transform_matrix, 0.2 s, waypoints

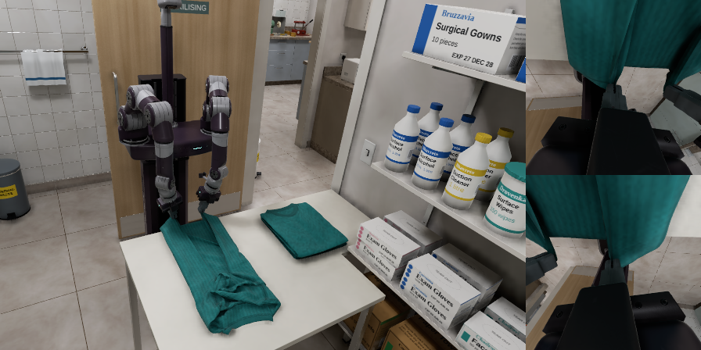R 304 -96 841, -23 21 -95, 12 -96 -24, 2. L 306 36 842, -21 -25 -94, 0 -97 26, 2. Base. Camera 1596 -488 1815, -73 48 -48, 49 86 10
right matrix: 0.966 0.124 -0.227 0.304 0.172 -0.963 0.207 -0.096 -0.193 -0.239 -0.952 0.841; gripper: 0.002
left matrix: 0.978 0.000 -0.209 0.306 -0.054 -0.966 -0.252 0.036 -0.202 0.258 -0.945 0.842; gripper: 0.002
base: 0.000 0.000 0.000

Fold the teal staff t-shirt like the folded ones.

right matrix: 0.964 0.134 -0.230 0.302 0.183 -0.961 0.207 -0.096 -0.193 -0.241 -0.951 0.841; gripper: 0.000
left matrix: 0.977 0.000 -0.211 0.304 -0.055 -0.966 -0.254 0.036 -0.204 0.260 -0.944 0.842; gripper: 0.000
